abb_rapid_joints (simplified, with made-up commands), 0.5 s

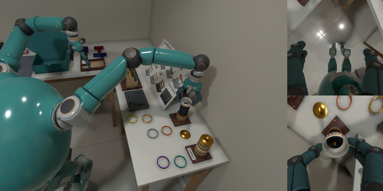R joints 142 43 108 64 62 91 16, 478 -604 160, -1 2 -100, 1 100 2, 52, tips 0 -35 145, 12 35 146, -12 34 146. L joints 135 60 -71 107 -66 99 -9, 440 80 190, 0 0 -100, 0 -100 0, 126, tips 0 75 145, 12 -74 147, -12 -74 147. Torso joints 342. Base. Camera -178 -640 758, 67 29 -69, 45 -89 6
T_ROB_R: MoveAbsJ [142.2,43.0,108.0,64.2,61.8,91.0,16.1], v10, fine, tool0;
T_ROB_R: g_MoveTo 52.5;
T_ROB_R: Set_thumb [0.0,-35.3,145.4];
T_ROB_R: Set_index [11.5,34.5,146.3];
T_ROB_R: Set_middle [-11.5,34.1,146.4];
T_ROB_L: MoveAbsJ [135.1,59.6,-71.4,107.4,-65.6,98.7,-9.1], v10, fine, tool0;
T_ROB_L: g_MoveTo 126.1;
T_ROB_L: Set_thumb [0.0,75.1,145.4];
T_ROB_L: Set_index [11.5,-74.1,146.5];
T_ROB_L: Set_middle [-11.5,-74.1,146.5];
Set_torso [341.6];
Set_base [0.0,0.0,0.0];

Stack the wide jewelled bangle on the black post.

T_ROB_R: MoveAbsJ [141.8,43.2,108.5,63.7,62.4,90.4,15.8], v20, fine, tool0;
T_ROB_R: g_MoveTo 37.8;
T_ROB_R: Set_thumb [0.0,-27.8,144.4];
T_ROB_R: Set_index [11.5,28.7,145.6];
T_ROB_R: Set_middle [-11.5,28.7,145.8];
Set_base [0.0,-0.1,0.0];
